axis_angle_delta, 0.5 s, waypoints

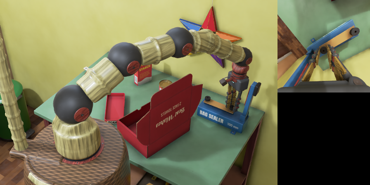R 623 -533 114, -1 0 -100, 76 65 0, 26. Base. Camera -898 -463 1425, 74 19 -64, 24 -97 -1

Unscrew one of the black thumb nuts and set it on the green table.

position: -0.1 0.1 0.4; rotation: 0.02 -0.01 1.00 65.5; gripper: 1.6
base: 0.0 0.0 0.0
